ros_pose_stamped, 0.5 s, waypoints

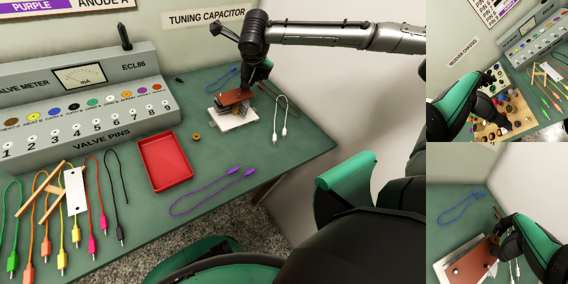R 506 -381 904, 1 1 -100, 49 -87 -1, 29, tips 14 25 124, 24 68 125, 6 69 125, -9 40 66, -21 39 59. L 320 378 1071, 0 0 -100, -100 0 0, 96, tips 15 12 123, 21 -106 124, 4 -106 125, -13 -107 122, -28 -104 102. Base. Head -28 47. Camera 134 -37 1260, 49 -32 -81, -46 -89 7
right_pose: {position: {x: 0.5057, y: -0.3812, z: 0.9040}, orientation: {x: -0.968, y: -0.251, z: -0.008, w: 0.005}}
right_gripper: {position: 0.0286}
right_thumb: {thumb_x: 0.0144, thumb_y: 0.0251, thumb_z: 0.1239}
right_index: {index_x: 0.0240, index_y: 0.0684, index_z: 0.1253}
right_middle: {middle_x: 0.0059, middle_y: 0.0690, middle_z: 0.1248}
right_ring: {ring_x: -0.0094, ring_y: 0.0402, ring_z: 0.0661}
right_little: {little_x: -0.0215, little_y: 0.0392, little_z: 0.0591}
left_pose: {position: {x: 0.3198, y: 0.3780, z: 1.0712}, orientation: {x: -0.708, y: 0.707, z: 0.000, w: 0.000}}
left_gripper: {position: 0.0960}
left_thumb: {thumb_x: 0.0151, thumb_y: 0.0120, thumb_z: 0.1231}
left_index: {index_x: 0.0211, index_y: -0.1057, index_z: 0.1242}
left_middle: {middle_x: 0.0040, middle_y: -0.1062, middle_z: 0.1253}
left_ring: {ring_x: -0.0125, ring_y: -0.1069, ring_z: 0.1215}
left_little: {little_x: -0.0281, little_y: -0.1044, little_z: 0.1022}
base: {forward: 0.0000, left: 0.0000, turn_left: 0.000}
head: {pan: -0.481, tilt: 0.820}

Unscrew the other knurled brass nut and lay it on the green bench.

right_pose: {position: {x: 0.5067, y: -0.3821, z: 0.9039}, orientation: {x: -0.970, y: 0.243, z: -0.005, w: 0.001}}
right_gripper: {position: 0.0200}
right_thumb: {thumb_x: 0.0154, thumb_y: 0.0291, thumb_z: 0.1239}
right_index: {index_x: 0.0240, index_y: 0.0634, index_z: 0.1253}
right_middle: {middle_x: 0.0059, middle_y: 0.0650, middle_z: 0.1248}
right_ring: {ring_x: -0.0095, ring_y: 0.0403, ring_z: 0.0661}
right_little: {little_x: -0.0213, little_y: 0.0392, little_z: 0.0587}
left_pose: {position: {x: 0.3199, y: 0.3780, z: 1.0710}, orientation: {x: -0.708, y: 0.707, z: 0.000, w: 0.000}}
base: {forward: -0.0001, left: 0.0000, turn_left: 0.000}
